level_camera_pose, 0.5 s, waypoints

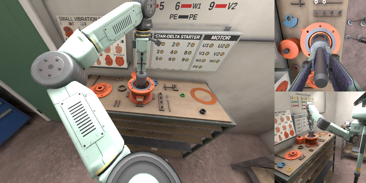R 24 247 461, 0 100 0, -12 0 -99, 19. Base. Head 9 43. Camera 492, 0 69 73, 100 0 0
R506562365500600500488500401019 B500500500 E500500

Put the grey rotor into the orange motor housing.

R506575365500600500488500401000
